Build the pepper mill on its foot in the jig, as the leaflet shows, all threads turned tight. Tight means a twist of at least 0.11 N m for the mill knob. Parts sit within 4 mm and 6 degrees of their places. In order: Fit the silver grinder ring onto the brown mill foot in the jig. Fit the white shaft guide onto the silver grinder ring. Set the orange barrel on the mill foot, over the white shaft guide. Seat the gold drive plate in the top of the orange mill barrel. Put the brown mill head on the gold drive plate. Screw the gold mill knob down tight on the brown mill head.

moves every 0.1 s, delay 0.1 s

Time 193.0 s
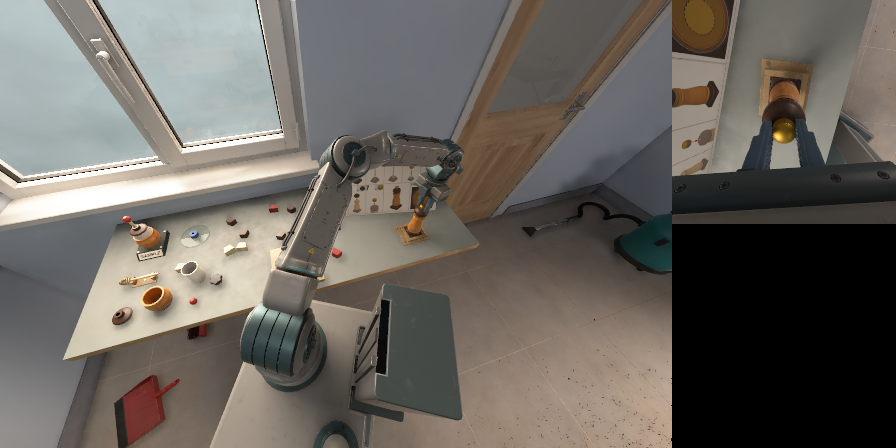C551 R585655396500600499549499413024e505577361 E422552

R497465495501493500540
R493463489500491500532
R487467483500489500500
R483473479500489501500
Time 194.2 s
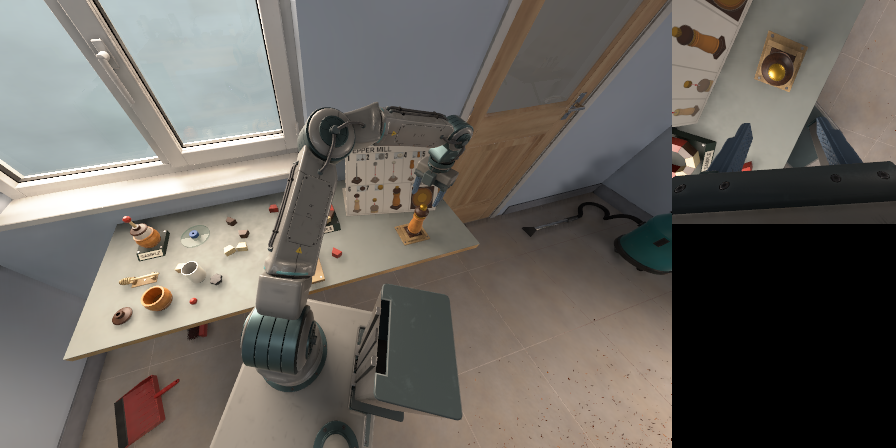C551 R577634387500600499568500426070e496560355 E422552

hold
hold
hold
hold
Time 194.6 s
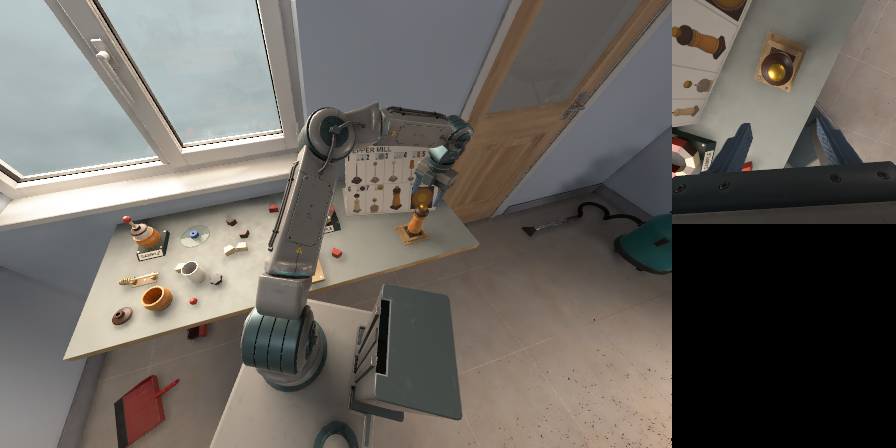C551 R577634387500600499568500426070e496560355 E422552

hold
hold
hold
hold
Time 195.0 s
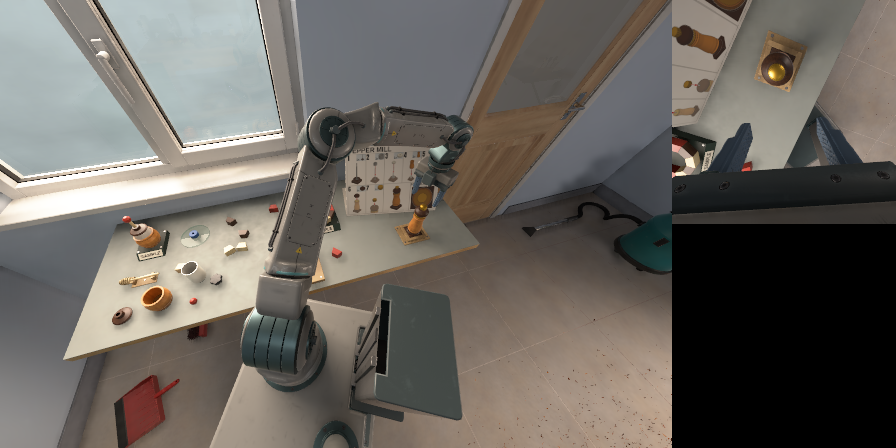C551 R577634387500600499568500426070e496560355 E422552

done
